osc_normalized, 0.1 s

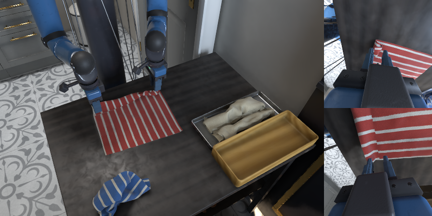R 317 -174 54, -4 0 -100, 100 0 -4, 30. L 319 85 54, -4 -1 -100, 100 0 -4, 26. Base. Camera 1011 -235 790, -58 29 -76, 46 89 -1

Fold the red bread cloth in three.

[0.080, -0.016, 0.015, 0.000, -0.021, 0.000, 0.42, 0.081, 0.008, 0.021, -0.001, -0.017, -0.001, 0.45, 0.000, 0.000, 0.000]
